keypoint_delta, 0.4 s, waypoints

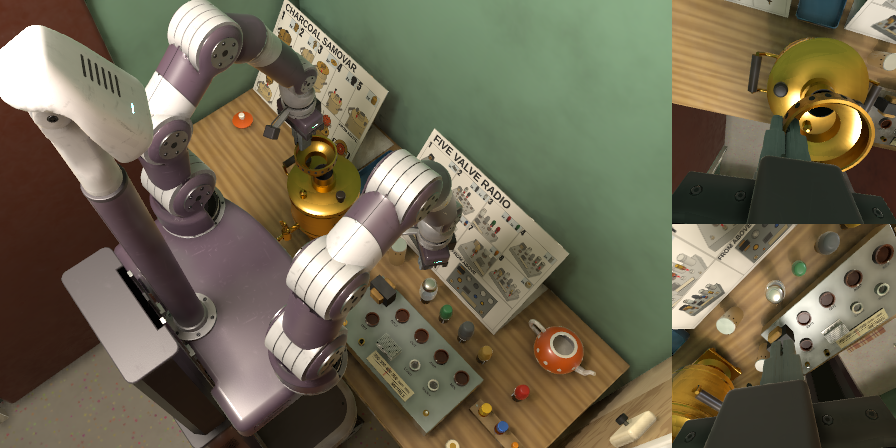R 171 1224 552, -1 100 0, 15 0 -99, 1. L -92 1143 810, -1 100 1, 67 1 -74, 5. Base. Camera 1483, -1 88 47, 100 2 0

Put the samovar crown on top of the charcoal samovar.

R500500500499500505501500496 L503515499500499502509500495 B500500500
